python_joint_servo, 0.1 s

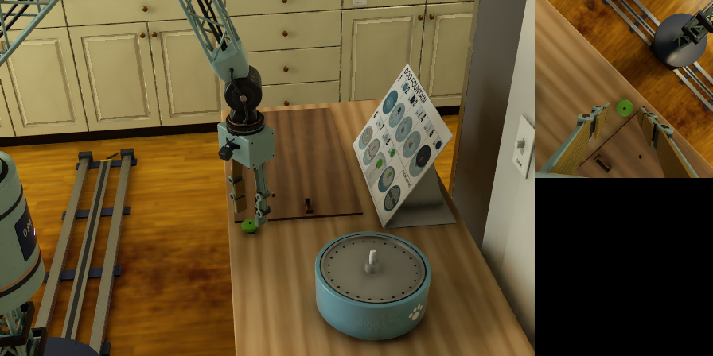R joints 4 42 117 0 21 -40, 709 -50 70, 0 0 -100, -59 81 0, 68. Torso joints 214. Base. Camera 649 -1434 1079, 6 83 -55, 99 -10 -3
arm.servo_j([0.073, 0.739, 2.038, -0.008, 0.363, -0.700])
arm.gripper.move(0.068)
torso.move(0.214)
base.move(0.000, 0.000, 0.000)

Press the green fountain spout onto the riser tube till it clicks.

arm.servo_j([0.073, 0.739, 2.037, -0.005, 0.364, -0.702])
